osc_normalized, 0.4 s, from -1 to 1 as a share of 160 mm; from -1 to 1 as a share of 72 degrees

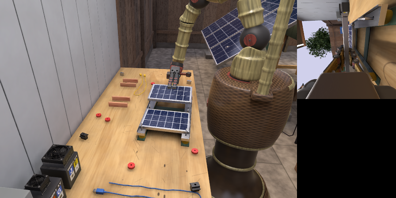R 384 122 100, -16 98 -9, 1 -9 -100, 13. Base. Camera 136 1117 584, 32 -82 -47, -93 -36 -1

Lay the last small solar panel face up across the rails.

[-0.001, 0.006, -0.219, 0.000, 0.000, 0.000, 1.00, 0.000, 0.000, 0.000]
